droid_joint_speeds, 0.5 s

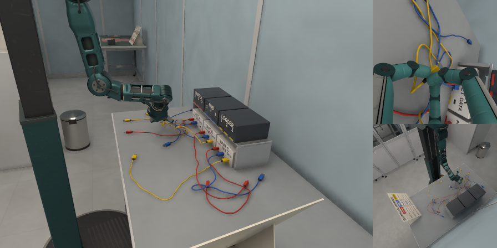R joints 19 1 85 34 -103 -21, 433 44 64, 57 52 -64, 82 -33 47, 10, tips 0 -17 137, -4 -3 131, -16 9 137. Torso joints 827. Base. Camera -112 -1034 596, 48 77 -42, 85 -52 3

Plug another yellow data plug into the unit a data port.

[-0.02, 0.01, -0.04, 0.20, 0.43, 1.00, 1.00, 0.000, 0.000, 0.001, 0.001, 0.001, 0.003, -0.002, 0.000, 0.003, 0.000, 0.000, 0.000, 0.000]
